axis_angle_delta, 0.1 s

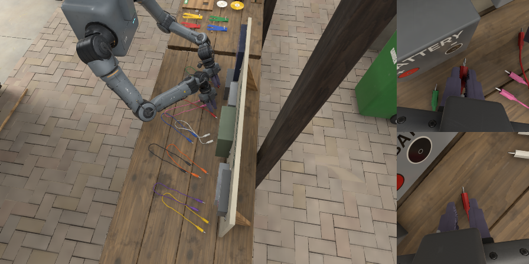R 523 -110 64, 39 -31 -87, -62 -78 0, 21. L 527 57 88, 43 -35 -83, -63 -77 0, 12. Base. Camera 560 -910 1242, -7 47 -88, 99 15 0

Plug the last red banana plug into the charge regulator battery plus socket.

right position: 0.6 -0.8 -2.8; rotation: 0.00 0.00 1.00 1.5
left position: 0.0 0.0 0.0; rotation: -0.49 -0.62 0.61 0.1; gripper: 0.0
base: 0.0 0.0 0.0
